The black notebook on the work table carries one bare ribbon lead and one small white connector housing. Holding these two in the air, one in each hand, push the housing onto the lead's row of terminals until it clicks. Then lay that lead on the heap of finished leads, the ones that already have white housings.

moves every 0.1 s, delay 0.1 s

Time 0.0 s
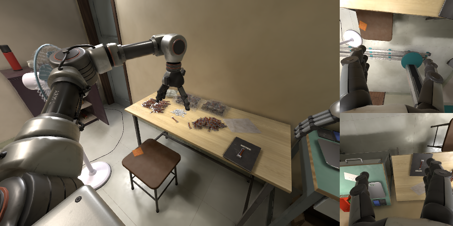C534 R623576323500600500419500559126t500425645i523574647m500574647r477574647e633531238 L504576384500600500581500441126t500576645i523426647m500426647r477426647e427531354

hold
Li500498499r500498499
Li500490495r500490495
Li500486493r500486493
Li500480489r500480489
Li500485491r500485491
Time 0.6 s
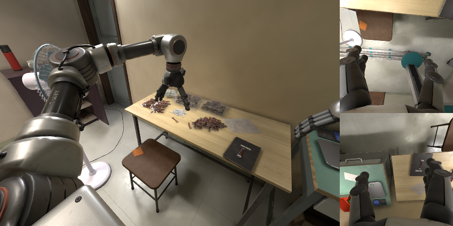C534 R623576323500600500419500559126t500425645i523574647m500574647r477574647e633531238 L504576384500600500581500441126t500576645i523416642m500426647r477416642e427531354

Li500487491r500487491
Li500491493r500491493
hold
Li500497497r500497497
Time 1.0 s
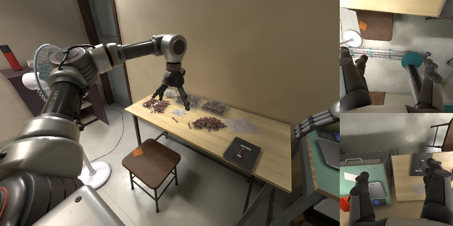C534 R623576323500600500419500559126t500425645i523574647m500574647r477574647e633531238 L504576384500600500581500441126t500576645i523399631m500426647r477399631e427531354

Ri500503499r500503499
Ri500511495r500511495
Ri500517491r500517491 Li500497497r500497497
Ri500521487r500521487 Li500497498r500497498
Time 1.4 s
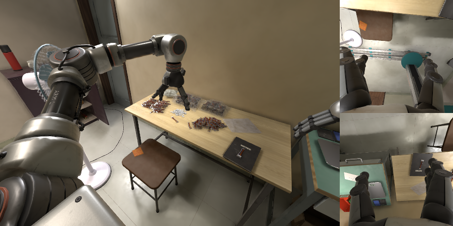C534 R623576323500600500419500559126t500425645i523580644m500574647r477580644e633531238 L504576384500600500581500441126t500576645i523401632m500426647r477401632e427531354

Ri500517489r500517489
Ri500511492r500511492 Li500497497r500497497
Ri500507494r500507494 Lr500499499
Ri500504496r500504496 Li500499499r500499499
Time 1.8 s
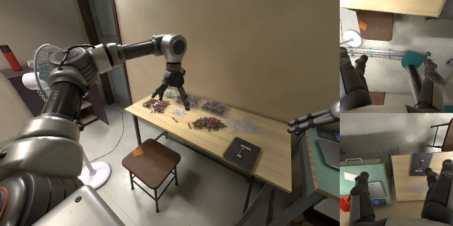C534 R623576323500600500419500559126t500424645i523599632m500574647r477599632e633531238 L504576384500600500581500441126t500576645i523398629m500426647r477398629e427531354

hold
B500501495
B500503482
B500506464
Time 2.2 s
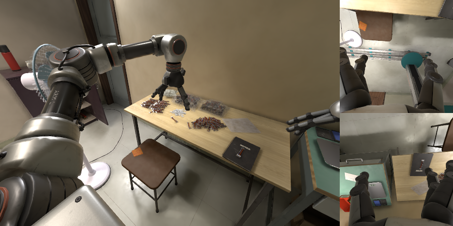C534 R623576323500600500419500559126t500424645i523602629m500574647r477602629e633531239 L504576384500600500581500441126t500576645i523397629m500426647r477397629e426531354

B500508449
B499509439
B499510436
B499510438
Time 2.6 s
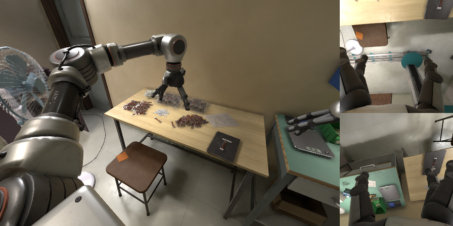C534 R623576323500600500419500559126t500424645i523602629m500574647r477602629e632531241 L504576384500600500581500441126t500576645i523397629m500426647r477397629e424530352

B498508446
B498506459
B499504476
hold
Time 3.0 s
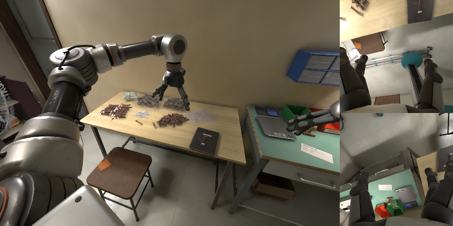C534 R623576323500600500419500559126t500424645i523602629m500574647r477602629e632531240 L504576384500600500581500441126t500576645i523397629m500426647r477397629e426531354

hold
hold
hold
hold
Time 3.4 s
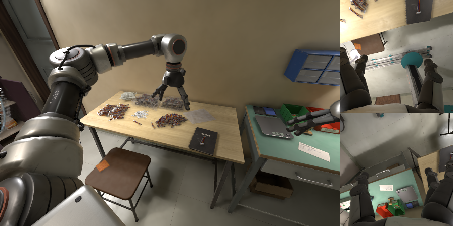C534 R623576323500600500419500559126t500424645i523602629m500574647r477602629e633531238 L504576384500600500581500441126t500576645i523397629m500426647r477397629e427531354

hold
hold
hold
R501501498500503500500t500504500m500496500 L502502500500496500500t500496500m500505500
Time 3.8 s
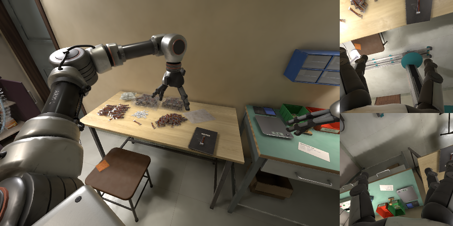C534 R623576323500600500419500559126t500424645i523602629m500574647r477602629e633531238 L504576384500600500581500441126t500576645i523397629m500426647r477397629e427531354

R503503496500508500500t500510500m500490500 L504505500500491500500t500490500m500510500
R505505493500513500500t500512500m500489500 L507509501500485500500t500488500m500512500
R507507490500518500500t500510499m500489499 L510513502500479500500t500490500m500511500
R509508488499524500500t500508499m500489499 L512516502500473500500t500492500m500511500
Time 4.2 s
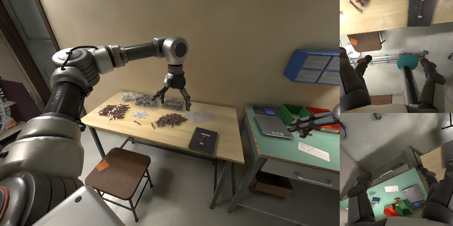C534 R624578321500600500429500570111t500435645i523602629m500563647r477602629e634531237 L506579384500600500590500456110t500565645i523397629m500437647r477397629e428531355

R509510486499527500500t500507500m500489500 L513518502500469500500t500493500m500511500
R510510485500528499500t500506500m500488500e507498485 L514519502500468500500t500494499m500511499
R510510485500528499500t500507500m500487498e506496485 L514519502500468500500t500494499m500511499
R510509485499528500500t500507500m500488494 L514519502500468500500t500493499m500512494
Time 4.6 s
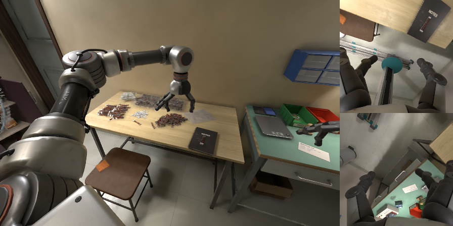C534 R629582314501600499463501593089t500442645i523602629m500549647r477602629e637531231 L512587385500600500600500501090t500558645i523397629m500450646r477397629e433533356

R510509485500528500500t500508500m500487488 L514519502500468500500t500492500m500513489e513500502
R510510485500529500500t500509499m500488486 L514519503501467500500t500491500m500513486
R510510485500529499500t500509497m500489490 L515518502501467500500t500491497m500511489
R510510485499528499500t500510494m500490495 L514519502500468499500t500490494m500510494
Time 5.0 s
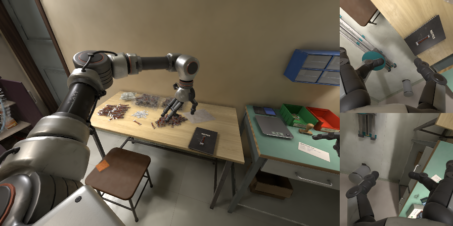C534 R633586308501600499506501600064t500451645i523602629m500532633r477602629e640532224 L518596386500600500587500549064t500550645i523397629m500467634r477397629e439533358

R510510485499528499500t500510491m500491499 L514519502500468499500t500491491m500509498
R509510486500528499500t500510488m500489500e504499487 L513519503500467500500t500490488m500505500
R510510486500528499500t500511489m500495500 L514519502500467500500t500488489m500504500
R510510485500528500500t500509492m500495499 L514519502500468500500t500490492
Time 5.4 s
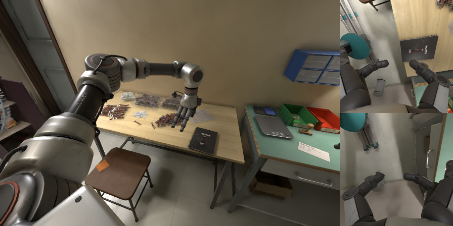C534 R637591301502600497547502588039t500464635i523602629m500521631r477602629e642532218 L524604387500600500553500585042t500536635i523397629m500476631r477397629e446536359

R510510485500529499500t500508496 L514519502500468500500t500492496
R510510485500529499500t500506499 L514520502500468500500t500494499e516505501
R510510485500528499500t500506500m500499500 L514519503501468500500t500495501e517503500
R510510485500528499500t500506501 L514519503501467500500t500496501e517505500
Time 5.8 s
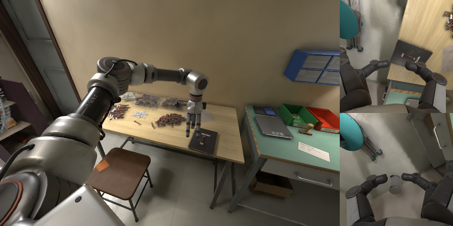C534 R642595295501600497580501560027t500473628i523602629m500518630r477602629e644534212 L530613388500600500507500600031t500527628i523397629m500478631r477397629e453539360

R510509486500528499500 L514519502500467500500e516507500
R510510485500528499500t500505500 L514519502500468499500
R510510485500528499500t500502500e502500488 L514519502500468499500
R510510485499528498500t500503498i500500501m500494497r500500501 L514519502500468500500
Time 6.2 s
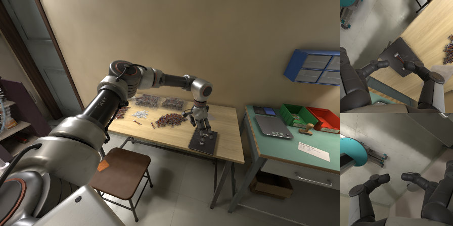C534 R646600288501600496598499521021t500478629i523602629m500518630r477602629e646535205 L537621389500600500458500591028t500524629i523397629m500478631r477397629e461542360

R509510486499528498500t500501500m500499500 L514519502500468500500
R510510485500529499500t500503499i500499501m500496499r500499501 L514519503501469500500
R510510485501529498500t500507497i500495504m500491496r500495504 L513520503501471500500
R510510485500528498500t500501500i500500499m500502501r500500499 L512521503500476500500
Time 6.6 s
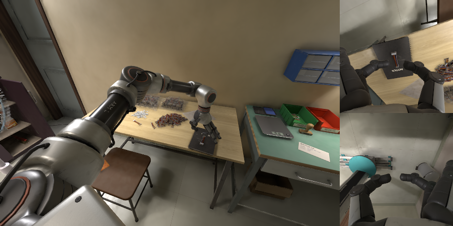C534 R651604282502600495597497477016t500481628i523602630m500514629r477602630e647536200 L543630390500600500421500561028t500524629i523397629m500478631r477397629e469546359

R509510486500528499500i500502498r500502498e501501489 L510523504500483499500
R510510486500528498500 L509525506500490499500e511522499
R510510485500528498500 L508526507e511524498
R510510485500528498500 L506524506501499500500e511521498
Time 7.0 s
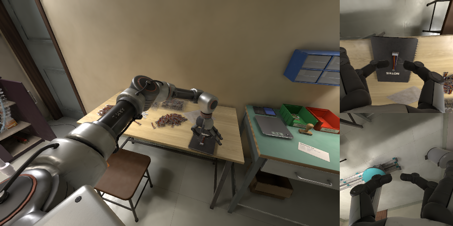C534 R655608275502600495579495439017t500482628i523603629m500516630r477603629e647537194 L547640392500600499409500541028t500524629i523397629m500478631r477397629e475554359

R510510486500528498500 L505520505e510515498
R508508487500525498500 L504514503e508510498
R507508488500521499500 L502510502500500500500
R505505492500515499500
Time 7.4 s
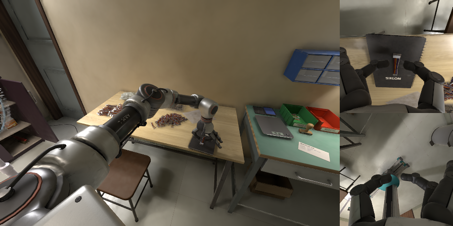C534 R659612269503600494549493413017t500481629i523603628m500517630r477603628e648539189 L549648394500600500409500541028t500524629i523397629m500478631r477397629e480561358

R503503495500509499500 L500501501
R501501498500504499500
hold
hold
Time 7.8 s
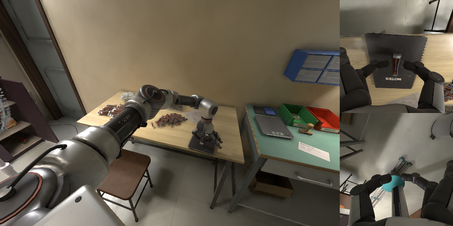C534 R660613267503600494537493407017t500481629i523603628m500517630r477603628e648540187 L549648395500600500409500541028t500524629i523397629m500478631r477397629e480562358

hold
L500501500
L500502499
L500504499
L500505500
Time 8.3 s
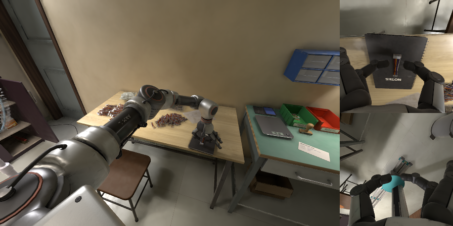C534 R660613268503600494538493408017t500481629i523603628m500517630r477603628e648540187 L549649394500600500409500541028t500524629i523397629m500478631r477397629e480562357

L500506500500501500500
L500506499
L500505499
L500505500
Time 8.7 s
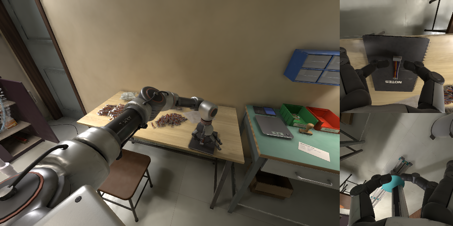C534 R660613268503600494538493408017t500481629i523603628m500517630r477603628e648540187 L549651394500600500409500542028t500524629i523397629m500478631r477397629e481564357

L500505500
L500505500
L500505500
L500505500
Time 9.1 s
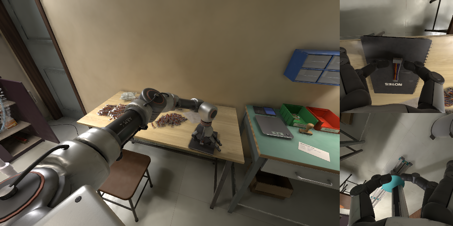C534 R660613268503600494538493408017t500481629i523603628m500517630r477603628e648540187 L549654394500600500409500542028t500524629i523397629m500478631r477397629e481565357

L500505500
L500506500
L500506500
L500505500
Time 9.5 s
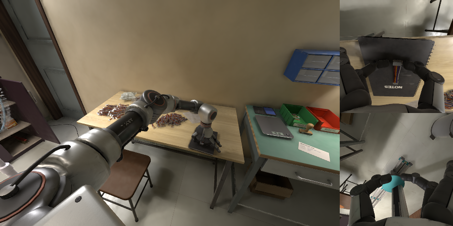C534 R660613268503600494538493408017t500481629i523603628m500517630r477603628e648540187 L549656394500600500409500542028t500524629i523397629m500478631r477397629e482567357

L500505500
L500505500
L500500500
hold
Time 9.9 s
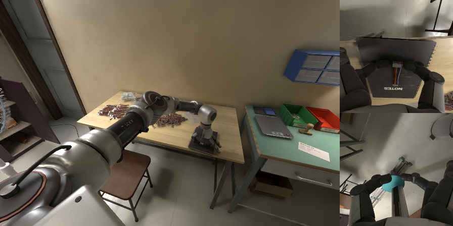C534 R660613268503600494538493408017t500481629i523603628m500517630r477603628e648540187 L550657394500600500409500542028t500524629i523397629m500478630r477397629e482568357

hold
hold
hold
hold
L500497501
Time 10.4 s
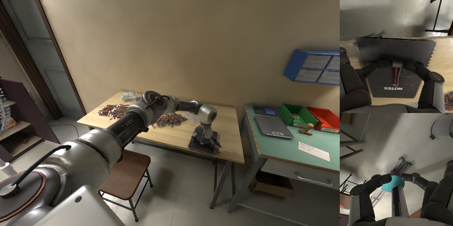C534 R660613268503600494538493408017t500481629i523603628m500517630r477603628e648540187 L549657394500600500409500542028t500524629i523397629m500478630r477397629e482568357

L501494501t500499500m500503500
Lt500496500m500505500
L500498500m500505500
Lt500496500m500505500
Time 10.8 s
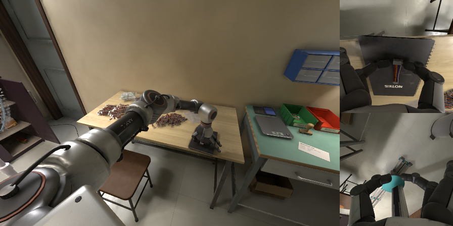C534 R660613268503600494538493408017t500481629i523603628m500517630r477603628e648540187 L550655394500600500409500542025t500523629i523397629m500480631r477397629e482567357

Lt500496500m500505500
Lm500505500
Lt500496499m500505500
Lt500496499m500505500
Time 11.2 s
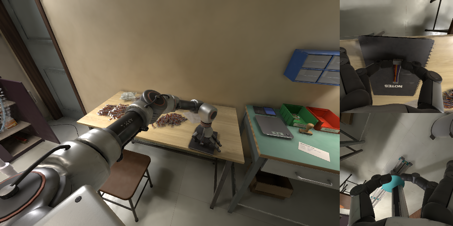C534 R660613268503600494538493408017t500481629i523603628m500517630r477603628e648540187 L550655394500600500409500542015t500519630i523397629m500486631r477397629e482567357

Lt500496500m500505500
Lt500499499i500501501m500503498r500501501
Lt500499498i500506505m500505496r500506505
Lt500497498m500506497
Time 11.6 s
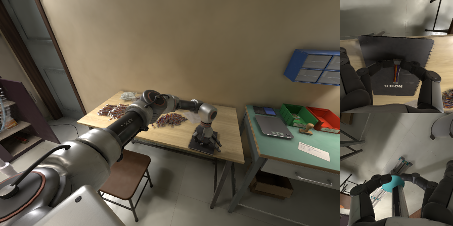C534 R660613268503600494538493408017t500481629i523603628m500517630r477603628e648540187 L550655394500600500409500542011t500517630i523397629m500488632r477397629e482567357

Lt500496498i500506505r500506505
Li500506505m500505498r500506505
Li500506505r500506505
Li500506504r500506504
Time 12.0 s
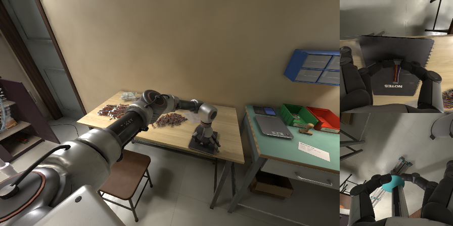C534 R660613268503600494538493408017t500481629i523603628m500517630r477603628e648540187 L550655394500600500409500542011t500517629i523404635m500489631r477404635e482567357

Li500503502r500502501
hold
Li500502501r500502501
Lr500504502
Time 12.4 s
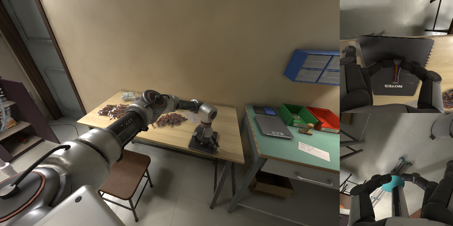C534 R660613268503600494538493408017t500481629i523603628m500517630r477603628e648540187 L550655394500600500409500542011t500517629i523409638m500489632r477409638e482567357

hold
Li500503501r500503502
hold
hold
L500499500
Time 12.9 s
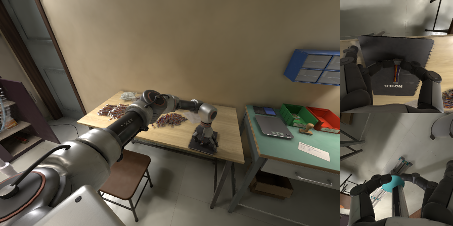C534 R660613268503600494538493408017t500481629i523603628m500517630r477603628e648540187 L550655394500600500409500542011t500517629i523414640m500489632r477413640e482567357

L500497500
L500494500
L500490500
L499484499
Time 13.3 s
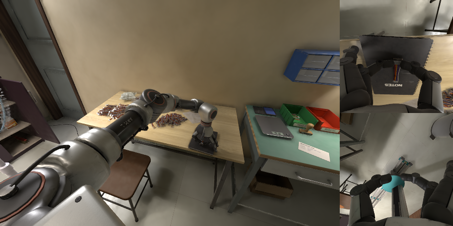C534 R660613268503600494538493408017t500481629i523603628m500517630r477603628e648540187 L550654394500600500409500542011t500517629i523414640m500489632r477413641e482566357

L498477497
L495471493
L491468487
L487467481
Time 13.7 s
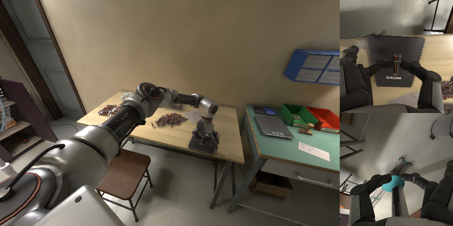C534 R660613267503600494538493408017t500481629i523603628m500517630r477603628e648540187 L548644393500600500409500542011t500517629i523414640m500489632r477413641e478559358

L484466477
L482466474
L481468473
L483472475
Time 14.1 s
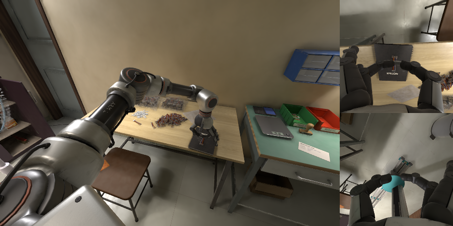C534 R660613268503600494538493408017t500481629i523603628m500517630r477603628e648540187 L542630383500600501409500542011t500517629i523414640m500489632r477413641e466546360

L486476479
L490483485
L493489490
hold
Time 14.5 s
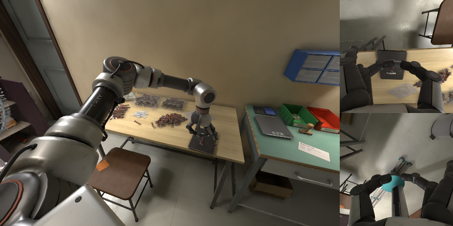C534 R660613268503600494538493408017t500481629i523603628m500517630r477603628e648540187 L536619374500600501409500542011t500517629i523414640m500489632r477413641e457538360

L499499499
hold
hold
hold
B500501506
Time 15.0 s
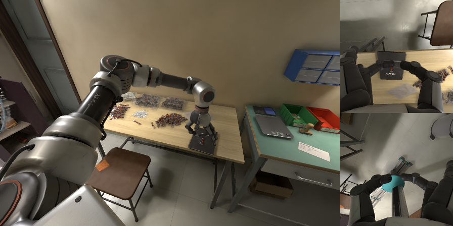C534 R660613268503600494538493408017t500481629i523603628m500517630r477603628e648540187 L535618373500600500409500542011t500517629i523414640m500489632r477413641e456537359

B499504517
B498506529
Lt500497499m500506496 B497509539
B497511549
